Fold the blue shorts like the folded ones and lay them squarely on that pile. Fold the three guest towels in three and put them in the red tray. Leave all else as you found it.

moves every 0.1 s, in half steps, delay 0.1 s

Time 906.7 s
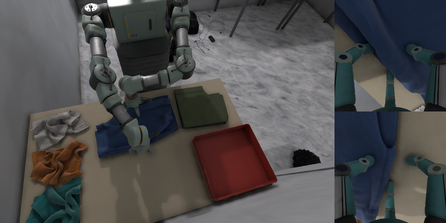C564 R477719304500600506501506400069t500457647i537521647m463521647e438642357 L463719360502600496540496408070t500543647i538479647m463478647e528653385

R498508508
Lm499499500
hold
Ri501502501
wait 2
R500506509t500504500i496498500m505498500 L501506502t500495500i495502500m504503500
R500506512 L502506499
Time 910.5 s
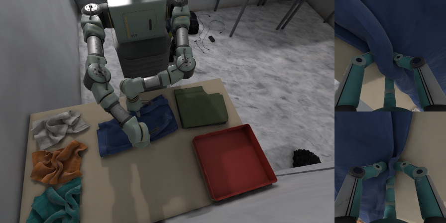C564 R477719311500599511501511401017t500483647i513508647m486509647e434639356 L466719353504599490540489409008t500508646i513491645m491492647e528651385

Ri494496499m506496499
Rt500500499i494496499
R498508505i498499499m506496499
Rt500501499m507496499
Rm507496499
Rt500511496i485492492m514493492
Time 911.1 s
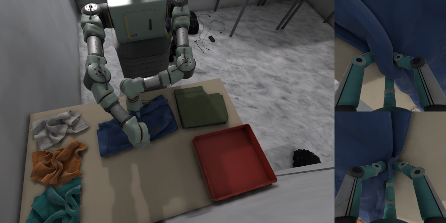C564 R477719311500599512501512401013t500481647i512506648m490505648e434639356 L466719353504599490540489409008t500508646i513491645m491492647e528652385

Rt500520489i473485481m524487481
Rt500527484i465481471m532482471
Rm531483472
hold
Ri468483473
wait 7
R500500504
R500502504
hold
hold
hold
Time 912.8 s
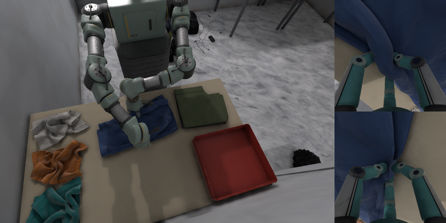C564 R477720311500599512501512401006t500486645i508504646m492503646e434639356 L466719353504599490540489409008t500508646i513491645m491492647e528651385

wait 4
R498498505 L502500504
R498490505498500501500 L502492504
R500476504 L502478504503502501500
R500462504496500500500 L502464504
R500448504 L500452504503502501500t500475483
R501442506495500498500 L499446507503502501500
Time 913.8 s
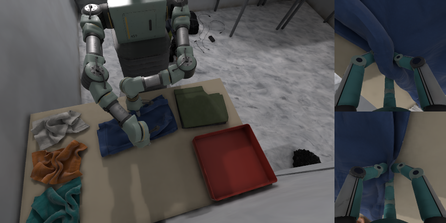C564 R477716311499599511501511401005t500487645i508503646m492503646e432636355 L466716353504600491539490409008t500508646i513492645m491492647e529649385

R500440504 L498442505503502501500
R502442504496498500500 L498442505504502503500
R501442502496498500500 L500440504504504503500
R501442502 L500442504
R500444504496500500500 L500444504503502501500
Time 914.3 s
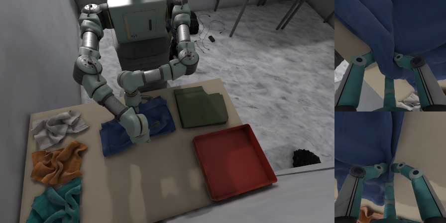C564 R477703311500600507502507400005t500486645i508503646m492503646e429627355 L466704354503600493537493408008t500508646i513492645m491492647e529641384

R502448504 L500450504503502501500
R501460502496500500500 L500462504
R501472502 L500472504503500501500
hold
hold
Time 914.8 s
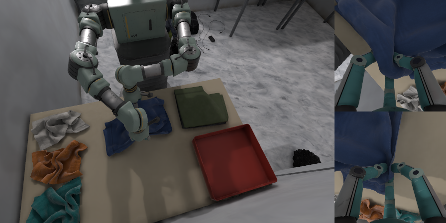C564 R477695311500600505502505400005t500486645i508503646m492503646e427620356 L466695354502600495537494407008t500508646i513492645m492492646e530635384

hold
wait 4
R501492502 L500494504
R501488502 L500488504
R501478502 L500478504
R502468504497500499500 L501470506503502501500
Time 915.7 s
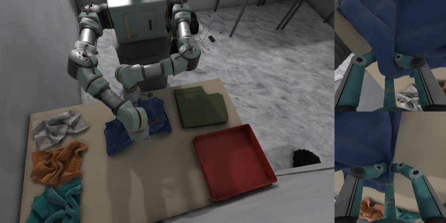C564 R477693311500600505502505400005t500486645i508503646m492503646e427619356 L466694354502600495537495407007t500508646i513492645m492493646e530634384

R502458504 L501458506
R502450504496500500500 L502450504503500501500
R501444502 L500444504503500501500
R499442503496500500500 L500444504504500503500
R501442502 L501444506
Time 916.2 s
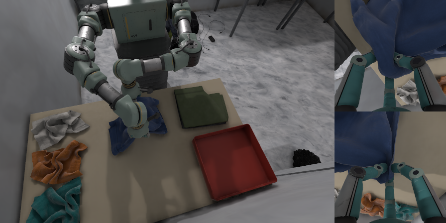C564 R477684311500600503503503400005t500486645i508503646m491503646e426614357 L466684354502600497536496407007t500508646i513492645m492493646e529628384

R502444504496500500500 L503444505504500503500
R502444504 L501444506
R502446504496500500500 L501446506503500501500
R502446504 L501448506503502501500
R502446504497504499500 L503448505503504501500
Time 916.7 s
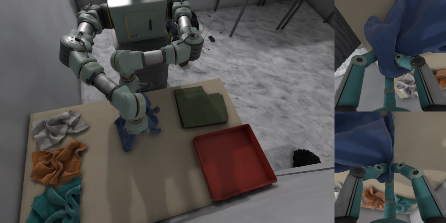C564 R477673311500600501503501400005t500486645i508503646m491503646e426607359 L466673354500600499536499407007t500508646i513492645m492493646e529620385

R503446505497508499500 L507446508503510501500
R504444507498514501500 L511444512503514501500
R503442510498516501500 L519444517502516499500e512470509
R504444511500516500500 L525444521500516500500
R503446514500516500500 L530446522500516500500
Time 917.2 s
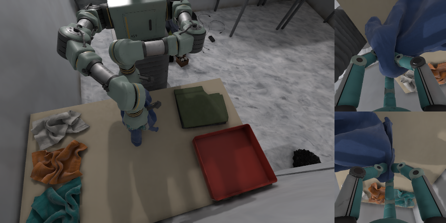C564 R477661312500600500495500400005t500486645i508503646m492503646e427601362 L468661356500600500528500404007t500509646i513492645m492493646e530612387

R503450514500518500500 L535450522500516500500
R503456514498518501500 L537458523500516500500i472517478
R501464515498518501500 L539464522502516499500
R502474517498520501500 L538474520503520501500
R503480519500526500500 L539480517503526501500
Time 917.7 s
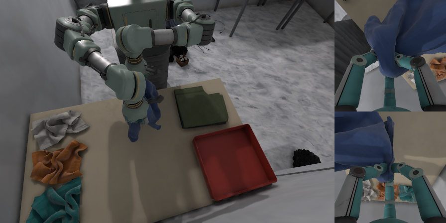C564 R478652315500600500482500402005t500486645i508503646m492503646e427595364 L476652360500600500516500401007t500509646i512492645m492493646e537605390

R504486520500530500500i469484474 L542486518500530500500
R503488521499530498500 L544488517500530500500
R501490515 L533492514500520500500
R500494509500510500500 L516494509
hold
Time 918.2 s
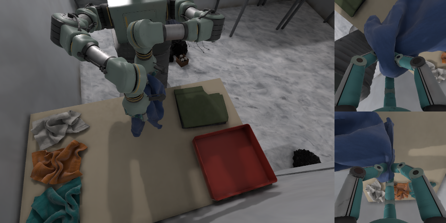C564 R479649319500600500464500407005t500486645i508503646m492503646e425592366 L484650362500600500497500400007t500508646i512492645m491493646e545602394

hold
hold
R499498503
hold
R500496509498508501500 L511494508500508500500
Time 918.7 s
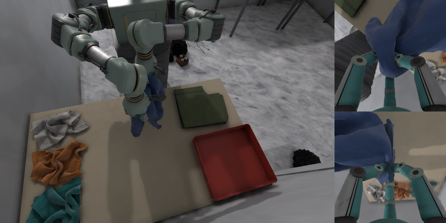C564 R479649319500600501464500407005t500486645i508503646m492503646e425592366 L484650362500600500497500400007t500508646i512492645m491493646e546602394

R501492518498518501500 L529492512500518500500
R503490526500526500500 L545490516500526500500
R504488532499530498500 L553490521500530500500
R506490536500532500500 L555490522500532500500
R504492537500532500500 L557492521500532500500
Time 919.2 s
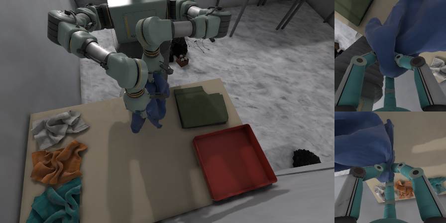C564 R479648323500600500450500414005t500487645i508503646m492503646e423590366 L492648365500600500481500402007t500508646i511491645m491493646e552601396

R505494538500532500500 L556492520500532500500
R505494538500532500500 L555494518500530500500
R505494538500532500500 L552494520500532500500
R506494540500532500500 L552494520500532500500
R506496540500534500500 L551496518501534497500
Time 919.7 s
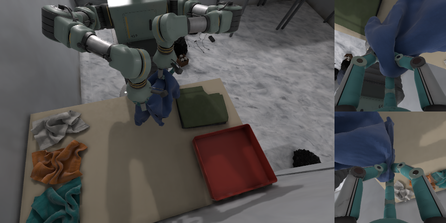C564 R481648330500600500432500427004t500487645i508503645m492503646e420588368 L503648368499600500460500408007t500509646i511491645m491494646e563600403

R509496541500536500500 L550496516501536497500
R509496541500540500500 L550498512502538499500
R510496543500542500500e502488508 L549496510500540500500
R510496547500542500500 L549498507500540500500
R512498551500542500500 L550496505500540500500
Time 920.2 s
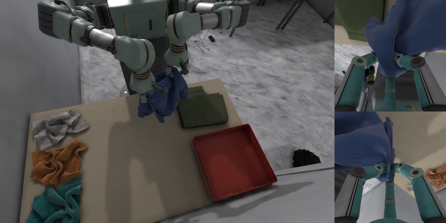C564 R483647340500600500412500452004t500487645i508502645m492503646e419585369 L515647370500600500433500425007t500509646i510490645m491494646e572599409

R514498554500542500500 L550498500500542500500
R515498553500540500500 L551498497499542498500
R516498555500540500500 L550496496499540498500
R517498557500540500500 L547496495499540498500
R517496552500536500500 L543496495500536500500
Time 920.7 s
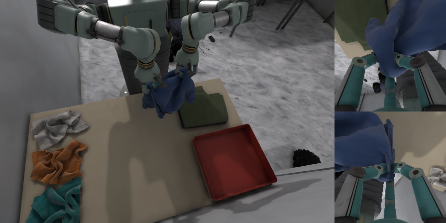C564 R487647351500600500402500481004t500487645i508502645m492504646e419582371 L527647370500600500414500450006t500509646i509490644m491494646e578598415

R514496547500532500500 L537498496500532500500
R510498535500524500500 L528496496500522500500
R504498525500516500500 L518496499499516498500
R501498515500510500500 L509496500
R498496508
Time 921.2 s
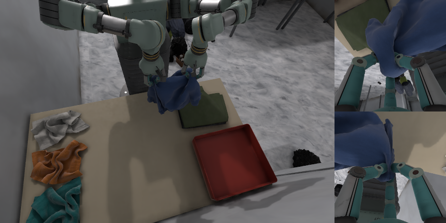C564 R490647359500600499400500501004t500487645i508502646m492504646e421580373 L534647369499600500405499468006t500509646i508490644m491495646e582598419

hold
hold
hold
hold
hold
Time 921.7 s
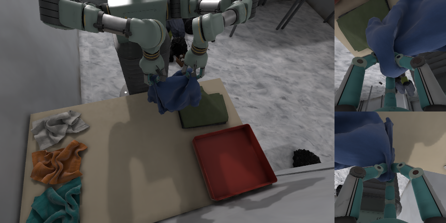C564 R491647360500600499400500503004t500487645i508502646m492504646e421580373 L534647368500600500405500469006t500509646i508490644m491495646e582598419

hold
hold
hold
hold
hold
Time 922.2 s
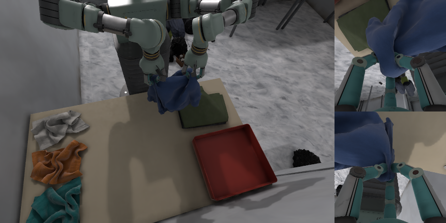C564 R491647360500600499400500503004t500487645i508502646m492504646e421580373 L534647368500600500405500469006t500509646i508490644m491495646e582598419

hold
hold
hold
hold
hold
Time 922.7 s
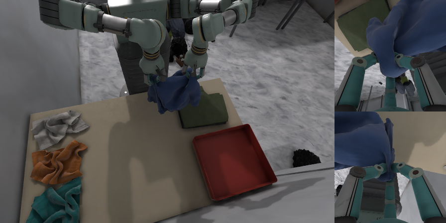C564 R491647360500600499400500503004t500487645i508502646m492504646e421580373 L534647368500600500405500469006t500509646i508490644m491495646e582598419

hold
hold
hold
hold
hold
hold
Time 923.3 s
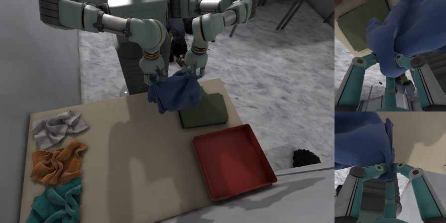C564 R491647360500600499400500503004t500487645i508502646m492504646e421580373 L534647368500600500405500469006t500509646i508490644m491495646e582598419

hold
hold
hold
B500503500
B500512500
B500526500
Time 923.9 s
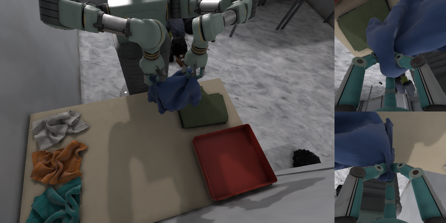C564 R491647360500600499400500503004t500487645i508502646m492504646e422580373 L534647368500600500405500469006t500509646i508490644m491495646e582598419

L510498506500500500500 B500540500
B500550500
B500555500
B500555500
B500551500
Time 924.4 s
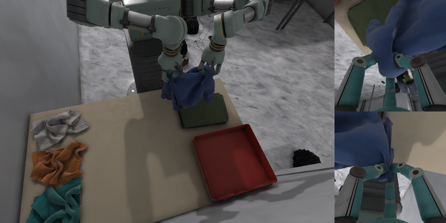C564 R512647366500600499400500503004t500487645i508502646m492503646e443580379 L555648374500600500405500469006t500509646i508490644m491495646e603598426

B500542500
B500530500
B500515500
hold
L488496500
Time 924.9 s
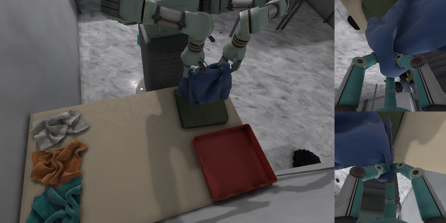C564 R531647371500600499400500503004t500487645i508502646m492503646e460580384 L575648380499600500405499469006t500509646i508490644m491495646e621598430

hold
hold
hold
hold
hold
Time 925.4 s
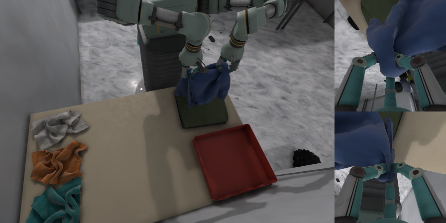C564 R529647371500600499400500503004t500487645i508502646m492504646e460580384 L573647379500600500405500469006t500509646i508490644m491495646e621598430

hold
hold
hold
hold
R499498503500500500500 L499498503500500500500
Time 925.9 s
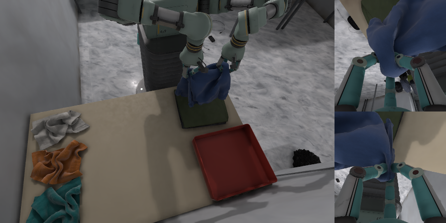C564 R530647371500600499400500503004t500487645i508502646m492504646e461580384 L573647379500600500405500469006t500509646i508490644m491495646e621598430

hold
hold
hold
R495498503 L497498504502500499500
R496500505504500503500 L497498506504500500500
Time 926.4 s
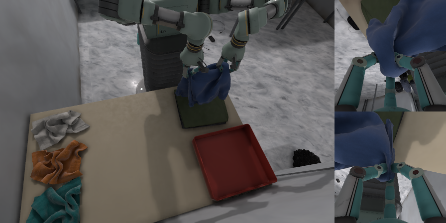C564 R530647371500600499400500503004t500487645i508502645m492504646e461580384 L573648379499600500405500470006t500509646i508490644m491495646e621598430

R496504509508500502500 L496502509508498502500
R495508512514500504500 L498506513511498503500
R495510516518500504500 L499510514516500505500
R496512518522500506500 L499512519521500505500
R495514521522500506500 L497512520523500504500
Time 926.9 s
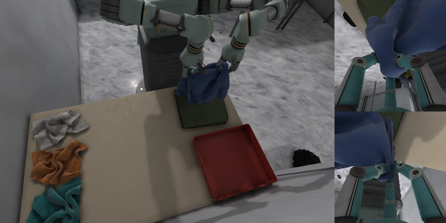C564 R530649373499600506400498503004t500487645i508502645m492504646e462582383 L573649381498600507405500470006t500509646i508490644m491495646e621599430

R495516521523500508500 L498514522523500504500
R495516521523500508500 L496514523522500506500
R496516523524500507500 L496516523523498505500
R496516523523500505500 L498516522523498505500
R496516523523500505500 L497514520523500505500
